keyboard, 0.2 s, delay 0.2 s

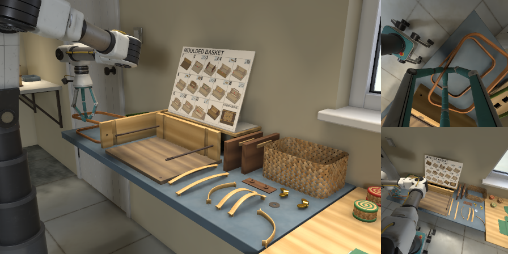R -464 390 1437, 1 100 1, 59 -1 81, 0, tips 0 -8 198, 4 4 199, -3 4 199. Base. Camera 483, 0 28 96, 100 0 0

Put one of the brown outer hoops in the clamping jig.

> d20 r19 s35 z47
